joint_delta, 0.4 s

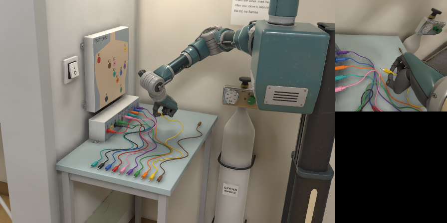R joints 70 62 -100 104 -120 104 13, 418 -388 68, 24 -23 -94, -74 -67 -3, 0, tips 18 35 106, 19 55 108, 6 45 63, -10 43 56, -22 42 51. Torso joints 751. Base. Camera 222 1074 656, 11 -93 -36, -99 -13 4

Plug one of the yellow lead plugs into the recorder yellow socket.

R528425462499433475423501t502515493i503486491m500500500r500500500l500500500 B500500500
